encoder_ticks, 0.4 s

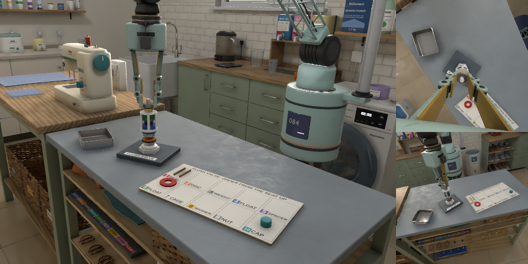R joints 5 44 80 0 56 122, 925 -82 199, 0 0 -100, -79 61 0, 32. Torso joints 147. Camera 1529 843 477, -63 -70 -33, -75 66 3
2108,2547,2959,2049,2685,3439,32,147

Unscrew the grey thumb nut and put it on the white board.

2108,2546,2958,2049,2687,3047,22,147
